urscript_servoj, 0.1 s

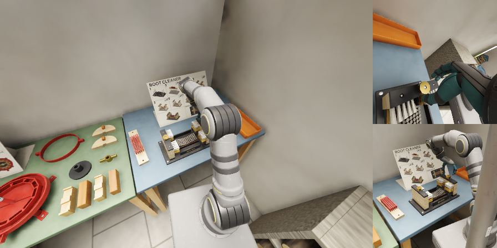R joints 2 30 5 78 -28 99 137, 463 -71 166, 0 1 -100, -67 -74 0, 45, tips 13 11 104, 20 68 105, 5 69 105. Torso joints 506. Base. Camera 17 140 658, 66 -16 -74, -23 -97 0
servoj([0.0272, 0.5214, 0.0806, 1.3628, -0.4800, 1.7359, 2.3921])
rq_move(112)
set_thumb([0.013, 0.011, 0.104])
set_index([0.020, 0.068, 0.105])
set_middle([0.005, 0.069, 0.105])
set_torso([0.506])
set_base([0.000, 0.000, 0.0000])

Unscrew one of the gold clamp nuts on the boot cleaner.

servoj([0.0297, 0.5478, 0.0730, 1.3431, -0.4590, 1.7464, 2.4317])
rq_move(123)
set_thumb([0.013, 0.014, 0.104])
set_index([0.020, 0.066, 0.105])
set_middle([0.005, 0.067, 0.105])
set_base([0.000, 0.000, -0.0004])
